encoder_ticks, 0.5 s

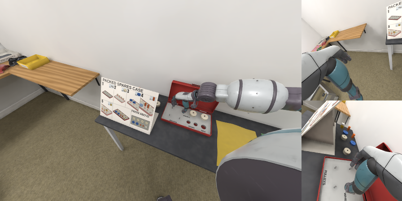R joints 12 85 -20 126 48 -39 35, 518 -393 894, 0 0 -100, 96 29 0, 62, tips 21 16 153, 30 99 154, 5 99 154. L joints -7 53 54 131 69 -91 9, 421 550 1114, 0 0 -100, -100 0 0, 119, tips 21 13 152, 30 -130 154, 6 -130 154. Torso joints 514. Base. Head -22 48. Camera 164 -30 1485, 62 -25 -74, -38 -93 0
2181,3010,1819,3478,2597,1600,2446,62,21,16,153,30,99,154,5,99,154,1967,2646,2659,3544,2832,1013,2153,119,21,13,152,30,-130,154,6,-130,154,514,0,0,2048,1797,2594

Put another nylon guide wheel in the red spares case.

2270,2922,1792,3441,2663,1534,2303,63,21,16,152,30,99,154,5,99,154,1967,2647,2658,3543,2832,1013,2153,119,21,13,152,30,-130,154,6,-130,154,514,0,0,2048,1798,2594
